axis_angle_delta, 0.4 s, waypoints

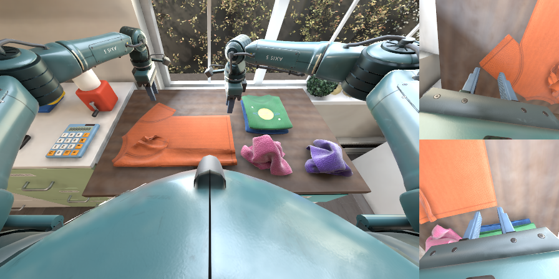R 541 -79 854, 0 1 -100, 100 2 0, 36. L 621 245 853, 0 1 -100, -100 -3 0, 40. Base. Head 0 54. Camera 102 0 1237, 58 0 -81, 0 -100 0

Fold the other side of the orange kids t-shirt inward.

right position: 0.0 0.1 -5.9
left position: 0.3 0.3 -6.0
base: 0.0 0.0 0.0
